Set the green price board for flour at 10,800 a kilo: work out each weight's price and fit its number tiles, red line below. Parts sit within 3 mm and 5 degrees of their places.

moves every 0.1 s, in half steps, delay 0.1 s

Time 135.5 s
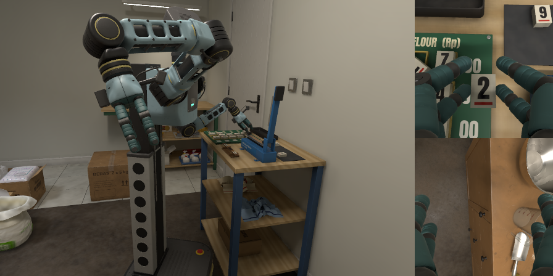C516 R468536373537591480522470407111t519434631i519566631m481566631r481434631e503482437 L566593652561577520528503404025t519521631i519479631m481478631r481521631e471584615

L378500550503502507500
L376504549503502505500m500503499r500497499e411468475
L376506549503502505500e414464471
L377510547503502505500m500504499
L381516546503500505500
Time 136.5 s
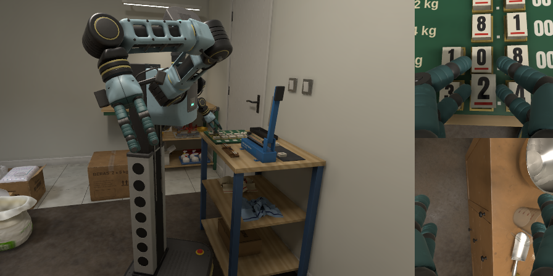C516 R468536373537591480522470407111t519434631i519566631m481566631r481434631e503482437 L519599670557579522525508404026t519521631i519479631m481478631r481521631e440572602

Lm500505499
hold
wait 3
Lr500496499
L502502500
hold
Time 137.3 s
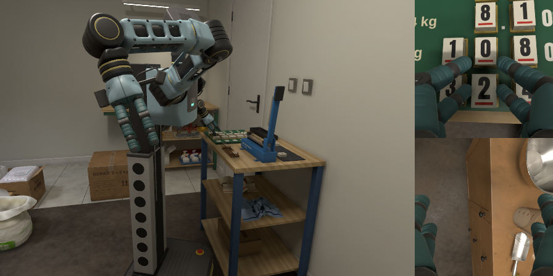C516 R468536373537591480522470407111t519434631i519566631m481566631r481434631e503482437 L517601671556580522526509404026t519521631i519479631m481479631r481522631e440572600

Lr500495499
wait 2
L500506502500502502500r500495498
L500512502m500505498
L500514502
L500512500500500502500
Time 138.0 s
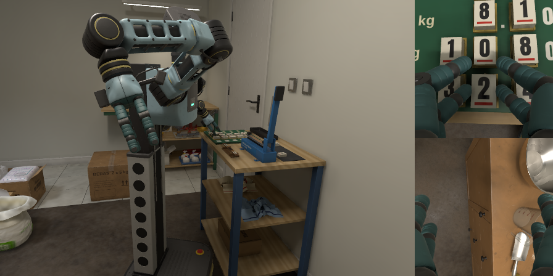C516 R468536373537591480522470407111t519434631i519566631m481566631r481434631e503482437 L518603671556580521525509403026t519521631i519479631m481479631r481521631e440572601

L502508498r500495499
L505506497m500505499
L502506498497500495500
L498506502494500489500r500494499
L495508505491500486500
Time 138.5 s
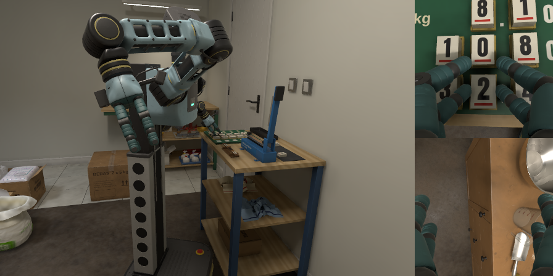C516 R468536373537591480522470407111t519434631i519566631m481566631r481434631e503482437 L518604670556580521525508403026t519521631i519479631m481478631r481521631e440572600

L495508507489500486500
L497504506492500490500m500506499
L497502504
Lm500506499
hold
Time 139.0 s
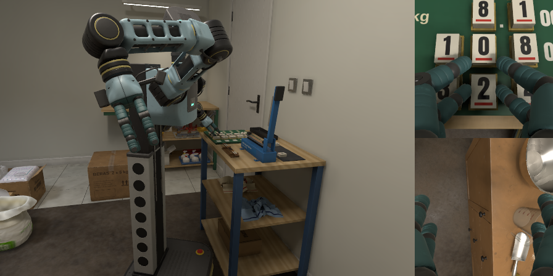C516 R468536373537591480522470407111t519434631i519566631m481566631r481434631e503482437 L517605671562576516525500403026t519521631i519479631m481479631r481521631e440572600

hold
Lt500505500i500495500m500500499r500500499
Lr500501500
Lm500499499r500502500
Lm500498499r500502500
Lm500497499r500502499
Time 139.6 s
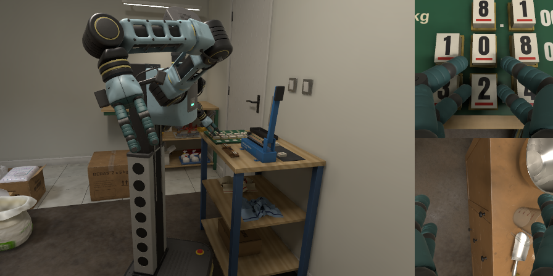C516 R468536373537591480522470407111t519434631i519566631m481566631r481434631e503482437 L517605671562576516525500403034t519525631i519475631m481478631r481523631e440572600

Lm500497500r500502500
L500500502m500496500r500502500
L500496500m500496501
L500490500m500495501
L500480500
